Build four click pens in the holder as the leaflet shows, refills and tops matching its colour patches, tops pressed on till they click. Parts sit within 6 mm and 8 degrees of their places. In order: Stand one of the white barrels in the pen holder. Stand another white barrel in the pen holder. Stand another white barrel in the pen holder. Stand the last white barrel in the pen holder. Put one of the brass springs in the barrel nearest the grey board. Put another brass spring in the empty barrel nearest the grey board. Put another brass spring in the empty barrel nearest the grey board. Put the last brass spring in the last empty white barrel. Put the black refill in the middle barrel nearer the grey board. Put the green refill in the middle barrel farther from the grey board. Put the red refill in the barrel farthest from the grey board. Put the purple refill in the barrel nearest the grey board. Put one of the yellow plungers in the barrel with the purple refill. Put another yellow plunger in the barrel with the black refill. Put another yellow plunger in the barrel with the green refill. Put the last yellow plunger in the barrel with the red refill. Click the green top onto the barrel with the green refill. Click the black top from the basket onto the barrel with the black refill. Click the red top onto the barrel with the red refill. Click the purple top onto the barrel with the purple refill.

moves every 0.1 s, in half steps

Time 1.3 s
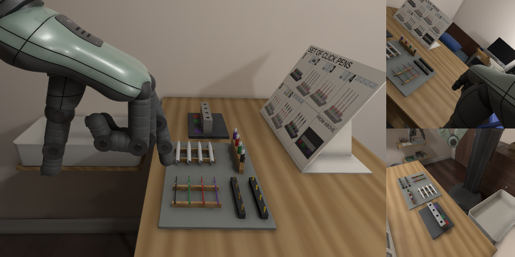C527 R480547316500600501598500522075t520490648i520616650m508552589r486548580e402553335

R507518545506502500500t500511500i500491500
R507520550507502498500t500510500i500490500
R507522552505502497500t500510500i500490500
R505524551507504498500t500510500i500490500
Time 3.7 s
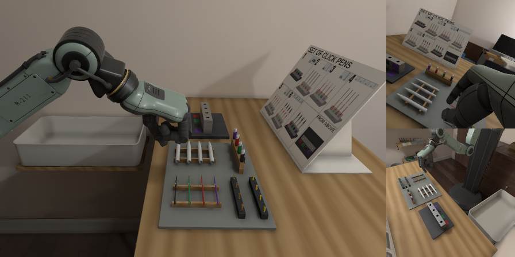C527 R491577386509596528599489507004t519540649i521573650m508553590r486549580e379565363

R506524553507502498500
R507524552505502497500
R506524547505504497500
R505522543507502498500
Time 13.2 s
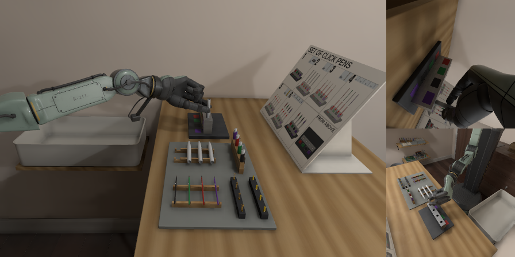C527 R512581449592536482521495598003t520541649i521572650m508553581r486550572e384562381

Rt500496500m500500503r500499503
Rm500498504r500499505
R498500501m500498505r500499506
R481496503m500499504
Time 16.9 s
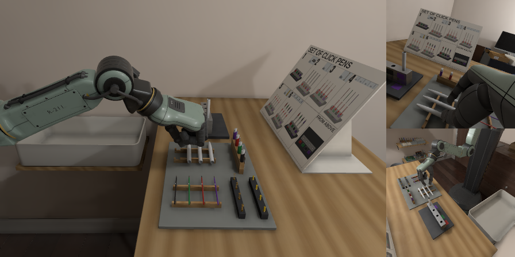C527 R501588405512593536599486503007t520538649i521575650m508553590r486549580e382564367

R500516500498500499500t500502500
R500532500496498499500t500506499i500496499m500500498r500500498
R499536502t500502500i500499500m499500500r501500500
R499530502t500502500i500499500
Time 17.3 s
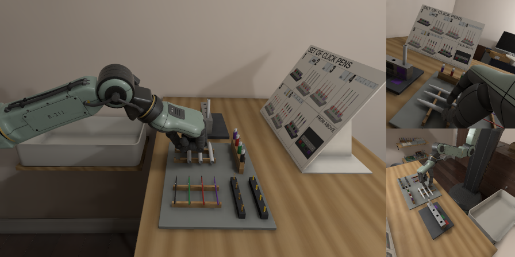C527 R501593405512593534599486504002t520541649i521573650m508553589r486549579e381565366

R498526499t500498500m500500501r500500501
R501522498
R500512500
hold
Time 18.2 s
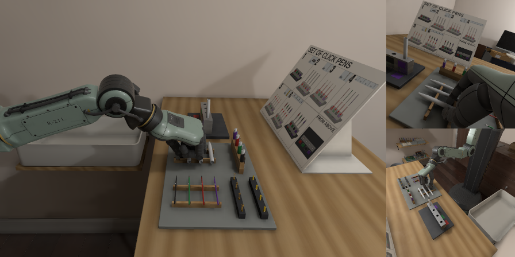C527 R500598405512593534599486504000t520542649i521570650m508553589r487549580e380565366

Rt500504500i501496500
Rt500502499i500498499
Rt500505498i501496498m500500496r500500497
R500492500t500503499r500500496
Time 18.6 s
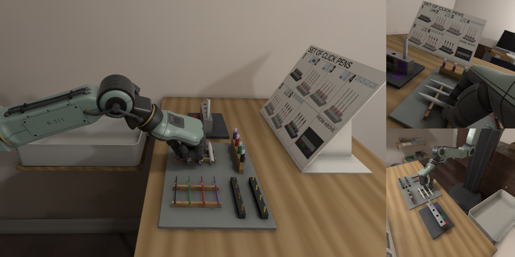C527 R500598405512593534599486504000t520543648i522569650m508553587r487549578e380565366

R500480500t500504499i501496499m500500496
R502470499m500500496r500500497
R500464500i500497500r500501497
R500460500
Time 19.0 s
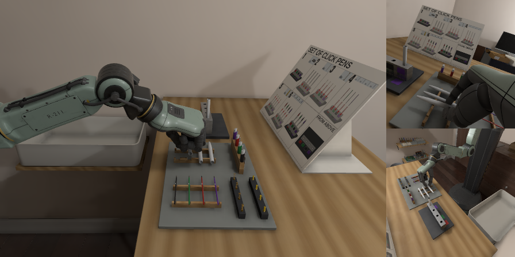C527 R500591405512593534599486504000t520543649i522569650m508553583r487549574e381565366

R500462500
R500476500
hold
hold
hold
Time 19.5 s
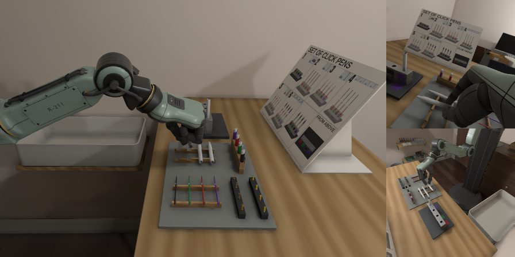C527 R500587405512593534599486504000t520544648i522569650m508553582r487550573e383564367

R499494512493494494500
R495488526487490488500
R492482537479486484500
R491480541476484481500
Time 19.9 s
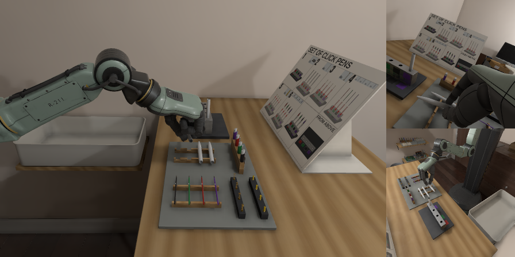C527 R500584409517595526597479512000t520544648i522569650m508553582r487550573e382564368

R493480544476482481500
R493482544476482481500
R493480544476482481500
R491480543476482481500
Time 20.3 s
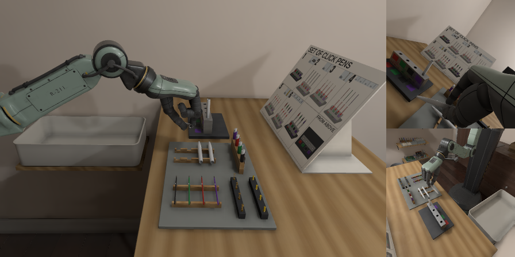C527 R499580418528595511590470530000t520544648i522569650m508553582r487550573e381565371

R493482544476482481500
R495482542476482481500
R495482540476482481500
R495484540476482481500
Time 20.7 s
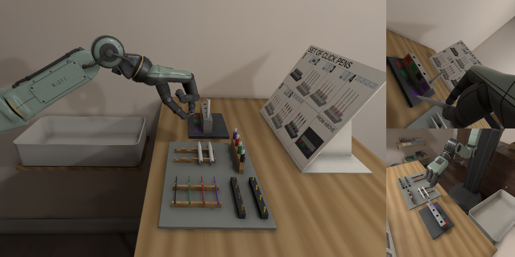C527 R498576427542591498580465548000t520544648i522569650m508553582r487550573e380564374

R497486541476480481500
R499486541476480481500
R500484539476482481500
R502484540477482479500
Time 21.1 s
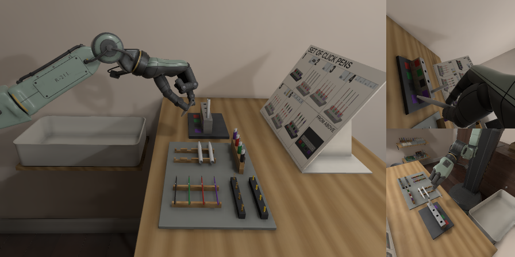C527 R498572435555583488567465566000t520544648i522569650m508553582r487550573e380564377

R504484540477482479500
R504486538476482481500
R509488537476482481500
R511488536476482481500
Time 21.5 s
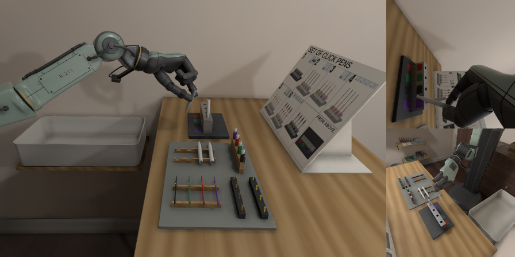C527 R500568444569570482552470580000t520544648i522569650m508553582r487550573e382563380

R515488535476482481500
R520490534476482481500
R522492533476482481500t502504499i501495498
R525494531476482481500t502505499m500500499r500500499
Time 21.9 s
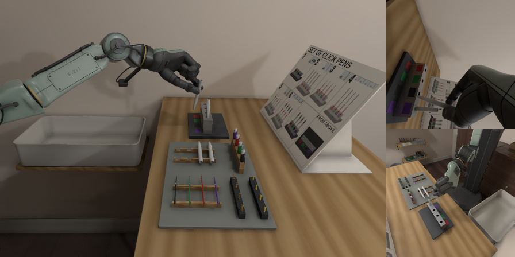C527 R505565451581556480537480591000t520543648i522569650m508553582r487550573e385562384

R525498531476482481500
R523502531478482482500m500500498
R518512526481484485500r500501499
R514522516489488489500
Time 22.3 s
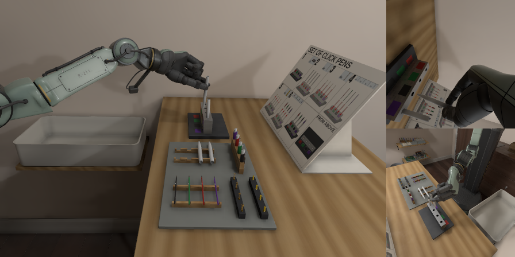C527 R510566458589541482523493597000t521544649i522569650m508553581r487550572e388560387

R508514508495494495500
R501504502t500504499i500497499
Rm500500501r500499501
R498500499500500500500
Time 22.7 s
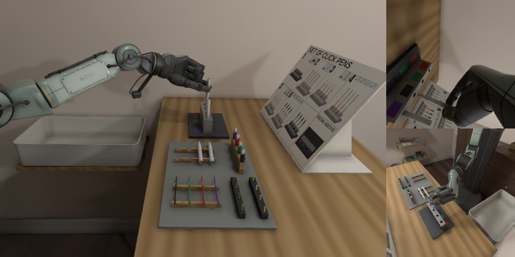C527 R511568459591538483520494598000t520544649i522569650m508553581r487550572e388560387

hold
R500502500498500499500
R500506500495500497500
R500512500494500492500
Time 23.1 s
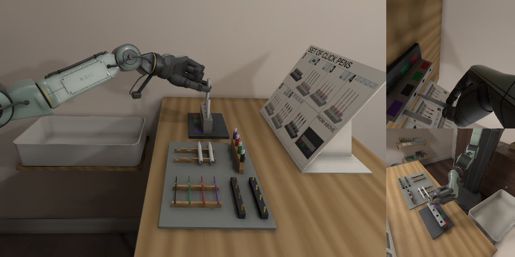C527 R511568459591537483520496598000t520544649i522569650m508553581r487550572e388560387

R499516502495500495500
R499520502
R500528500
R499538498
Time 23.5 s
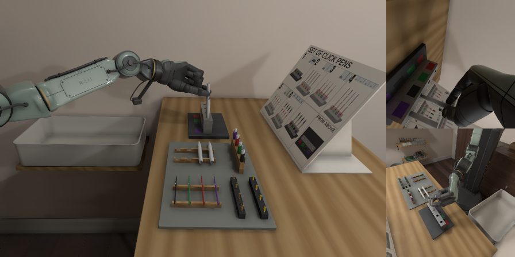C527 R512573459592534482520498598000t520544649i522569650m508553581r487550572e387560386

R500540500
R500534500
R500524500
R498518499
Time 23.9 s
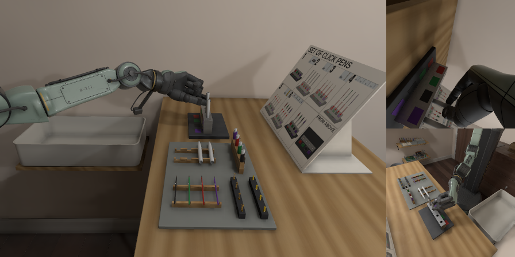C527 R512580459592534482520498598000t520544649i522569650m508553581r487550572e387560386

hold
hold
R500500500
hold
Rt500503499m500500501
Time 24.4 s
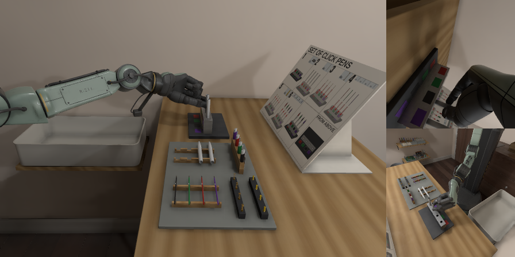C527 R511581459592534482520498598000t520544649i522569650m508553581r487550572e387560386

Rt500501500i500499500m500500501
Rt500499500i500501500m500500499
Rm500500499
Rt500499500i500501500
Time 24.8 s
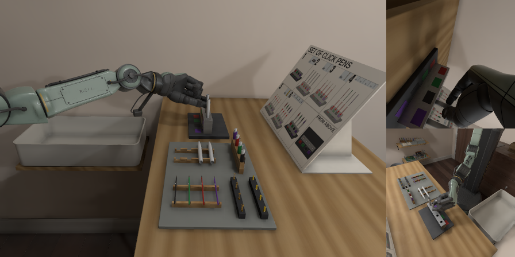C527 R511581459592534482520498598000t520542649i522570650m508553581r487550572e387560386

Rt500499500i500501500
Rt500497500i499503500
Rt500497500i499504500
Rt500496500m500500503r500499503
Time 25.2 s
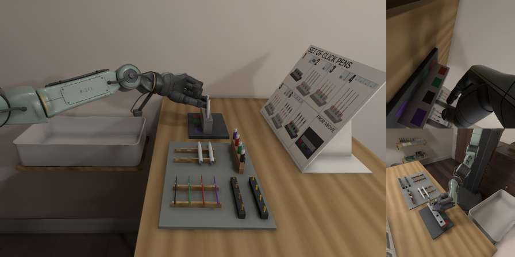C527 R511581459592534482520498598004t520540649i521573650m508553581r487550572e387560386

Rm500499506r500499505
R498498499m500499506r500499505
R481494503r500500504
R464488505m500500503
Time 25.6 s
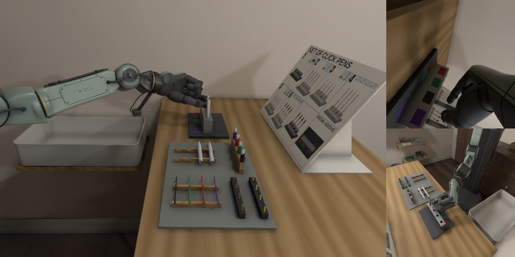C527 R510581459592535482520498598007t520538649i521575650m508552587r487548578e386561386

R461474498507506504500
R472460488514510510500r500500501
R488462476519514515500
R501468467524518519500
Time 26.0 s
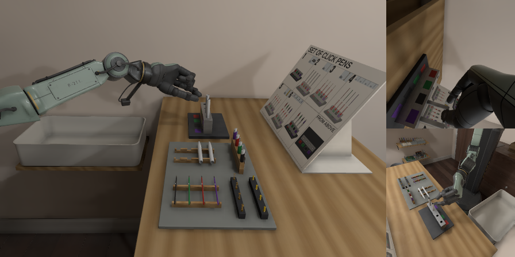C527 R503575458589540480525492596007t520538649i521575650m508552589r487549580e382562384

R506472462526520519500
R506474462526518519500
R506478462526518519500
R506482460526518519500
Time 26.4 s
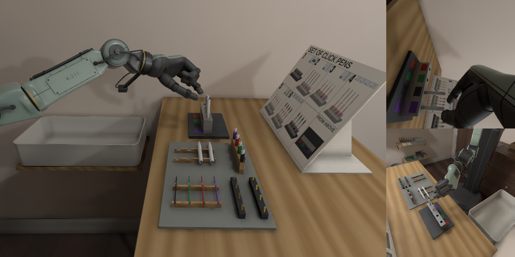C527 R504569448578559478542477588007t520537649i521575650m508552589r487549580e383562382

R506490460524520519500
R506496460524520519500
R508498461526518519500
R506502462526518519500
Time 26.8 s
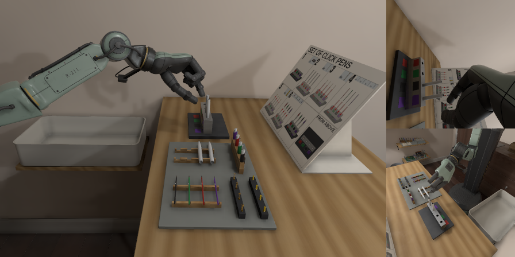C527 R505569441566572481556469577007t520537649i521575650m508552589r487549580e385562380

R506504460526518519500
R506508460526518519500
R506510460524518519500
R507512458524518519500
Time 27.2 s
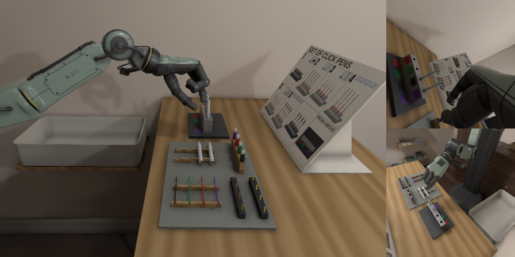C527 R505571431551585490572464559007t520537649i521575650m508552589r487549580e386562378

R507514458526520519500
R507518458526518519500
R507520458526518519500
R507520458525518521500
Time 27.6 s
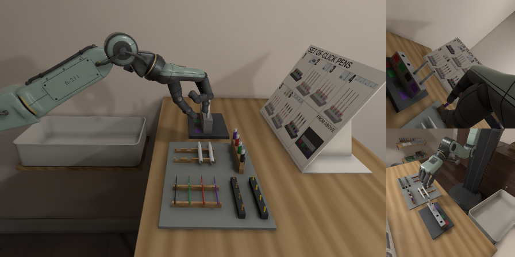C527 R506575423537593502584466541007t520537649i521575650m508552589r487549580e387562375

R507520458525518521500
R507520458524518519500
R507522458524518519500
R505524458526518519500
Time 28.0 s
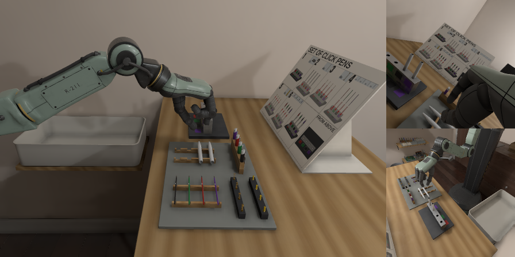C527 R507580414524596516594473523007t520537649i521575650m508552589r487549580e389562372

R507524458526518519500
R507528458524518519500
R505530466519516515500
R502528476514510510500
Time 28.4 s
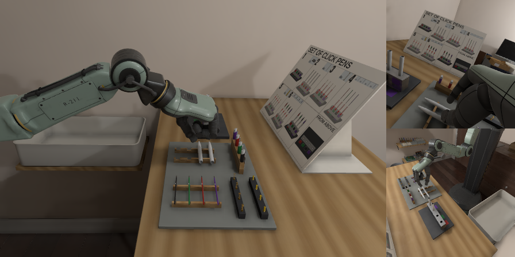C527 R508586406514594531598484506007t520537649i521575650m508552589r487549580e389562368

R501516488509506505500
R499504496
hold
R500500500
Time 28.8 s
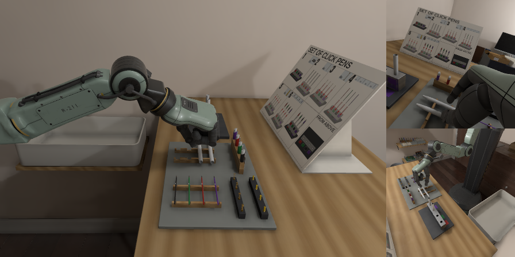C527 R508588405513593535599485503007t520537649i521575650m508552589r487549580e389563367

R500504500t500502500i500498500
R502518501498498501500t500503499i500497499r500500499
R502532501t500506499i501495499m500500497r500500497
R502534501t500501500i500499500m499500500r500499500
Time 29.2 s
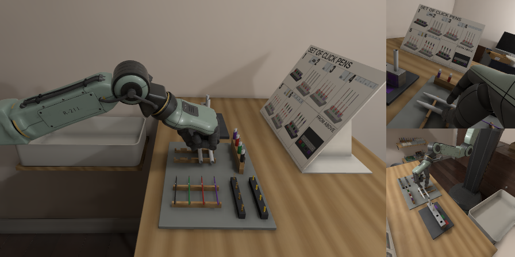C527 R508591405512593534599486504002t520541648i521572649m508552589r487549579e389562367

R500532500500498500500t500503499i500497499m500500499r500500499
R500526500t500498501i500502501m500500502r500500502
R498522499
R500512500
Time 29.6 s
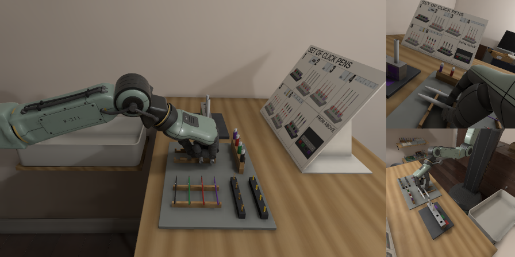C527 R508597405511593534599486505003t520541649i521572650m508552589r487548580e388563367

hold
R500504500t499499500
Rt499498500
Rt499502500i500497500
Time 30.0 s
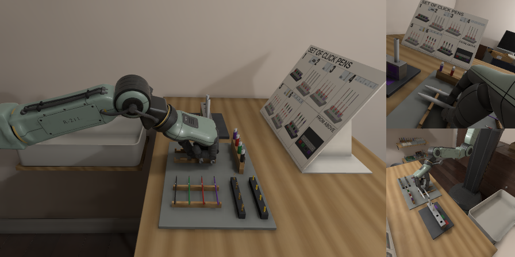C527 R508598405512593534599486505003t520541649i521573650m508552590r487548580e388563367

Rt499505500i500494500
Ri500494500
Rt500506500i501494500
Rt500503499i501496499
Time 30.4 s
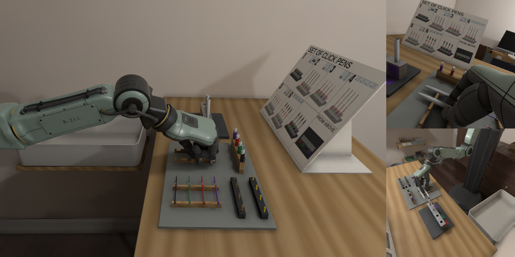C527 R508597405512593534599486505000t520542650i521569651m508552590r487548580e388563367

Rt500506498i501493498m500500498r500500498
R500504500t500507497i501493497m500499496r500500496
R500494500
R500484500m500500496r500500496
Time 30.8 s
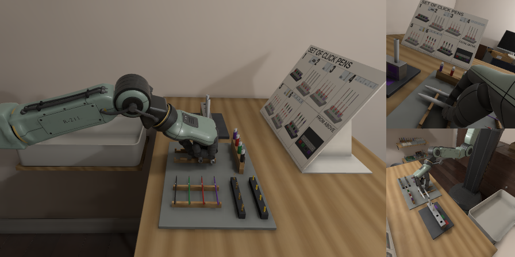C527 R508597405511593534599486505000t520543649i522568650m508551586r487548576e388563367

R500470500t500504499i501495499m500500497r500500497
R500462500m500501497r500501497
R500458500
R500462500t500505499
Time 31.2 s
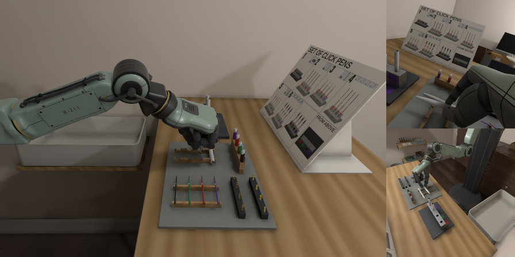C527 R508589405512593534599486505000t520542649i522568651m508552583r487549573e389562367

R500478500
R502492501
hold
hold
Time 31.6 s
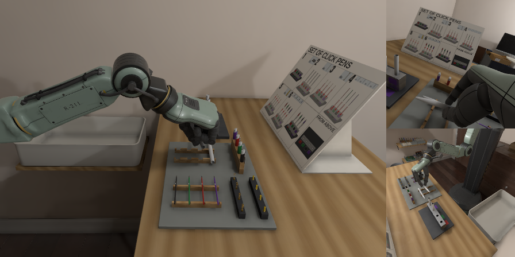C527 R508587405511593534599486505000t519543649i522568651m508552582r487549573e390562367

R496494515493496494500
R491490533485490488500
R488486544480486482500t502505498
R489484551476484481500
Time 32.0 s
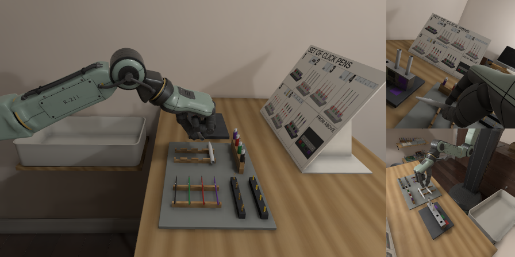C527 R507585410517595526597479513000t519543649i522568651m508552582r487549573e388563370

R488484553474482481500
R488484553477482479500
R488486553477482479500
R487486550476482481500
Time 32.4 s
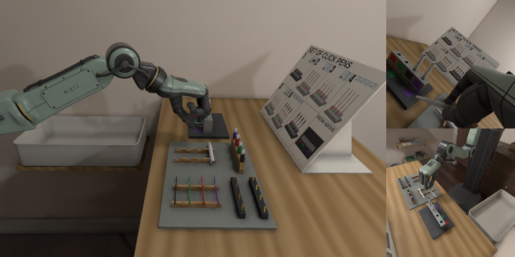C527 R505581423531595508589468533000t520543648i522568651m508552582r487549573e386563373

R489484551476482481500
R488486553477484479500
R488486553477484479500
R487486550476482481500
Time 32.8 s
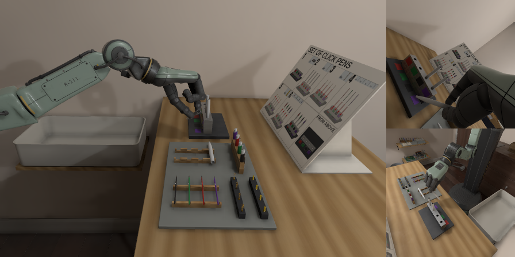C527 R503578434545589496578463550000t520543648i522568651m508552582r487549573e384563377

R489484551477482479500
R491486549477482479500
R491488549476482481500
R491488547476482481500
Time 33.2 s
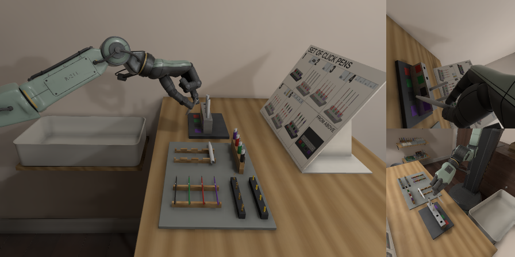C527 R501574444559580487565464567000t520543648i522568651m508552582r487549573e383563380

R494488546477482479500
R496486547478482480500
R496486547476484481500
R499486543476484481500
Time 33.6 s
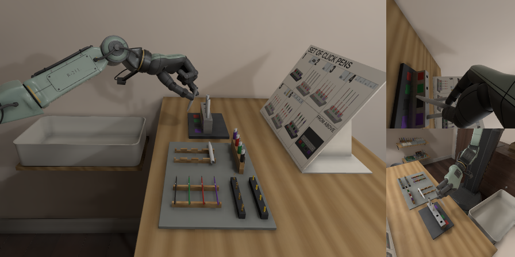C527 R501570454572567481550469581000t520543648i522568651m508552582r487549573e383562384

R503486542477482479500
R506488541477482479500
R512484539476482481500
R520484534476482481500
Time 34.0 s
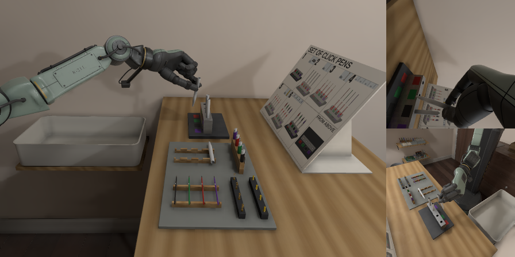C527 R504566463584551481534479592000t520543648i522568651m508552582r487549573e385560388

R527488532477482479500
R532494527478484480500i500494498
R528506520483486485500t502506499i501494498m500501499
R517518513488490491500m500501498r500501499
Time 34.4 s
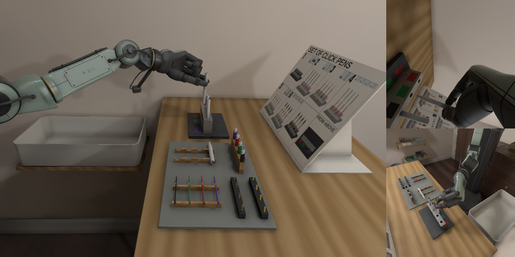C527 R510566468591537483522490597000t520542649i522567651m508553582r487549573e389558391

R509514506t501506499
R501506502499498498500t500505499i500496498
Rm500499501
Rr500499501
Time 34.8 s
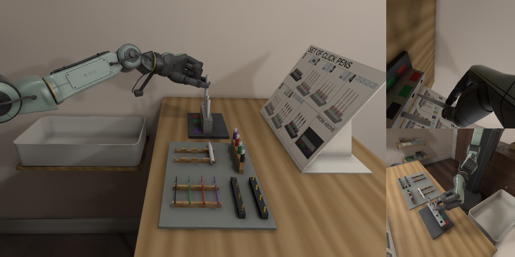C527 R511567469592535484520491598000t520542649i522568650m508553581r487550572e390558392

Rt501505499
R500506500494500498500
R500514500490500497500
R499518502
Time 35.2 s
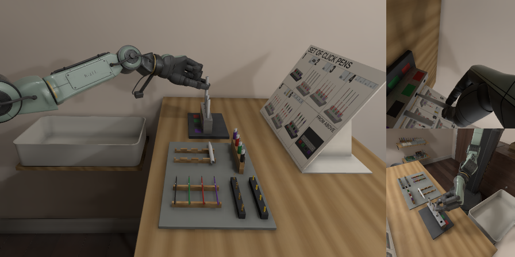C527 R511569469593534483520495598000t520543649i522568650m508552582r487549573e390558392

R499522502498500499500
R500530500
R501538498
R501538498
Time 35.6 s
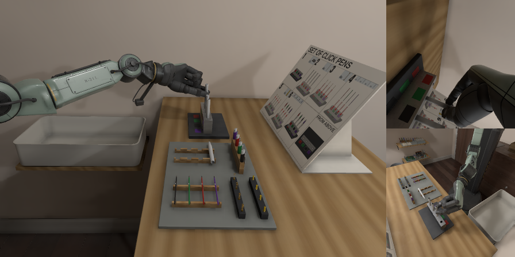C527 R511576469593533482520496598000t520543649i522568650m508552582r487549573e390558392

R500534500
R498524499
R498516499
R500508500
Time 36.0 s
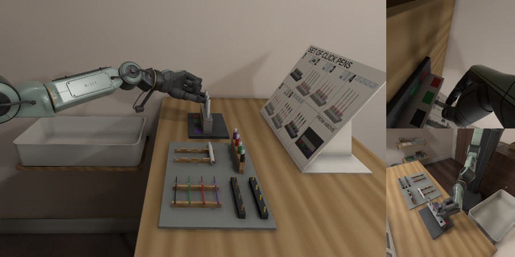C527 R511581469593533482520495598000t520543649i522568650m508552582r487549573e389558391

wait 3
Rt500503499i500498499
Rt500501500i500499500
Rt500499500i500501500
Rt500499500
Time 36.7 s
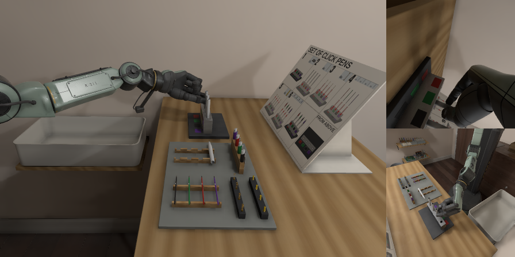C527 R511581469593533482520495598000t520542649i522569650m508552582r487549573e389558391

Rt500499500i500501500
Rt501499500i500501500
Rt500495500i499505500
Rt500496500m500500503r500499503
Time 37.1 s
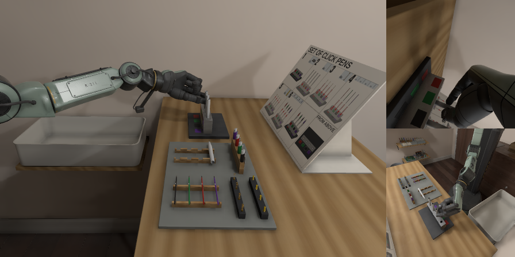C527 R511581469593533482520495598003t520540649i521571650m508552582r487549573e389558391

Rm500501504r500499505
Rt500500499i500502500m500501504r500500505
Rm500500503r500500504
Rm500500503
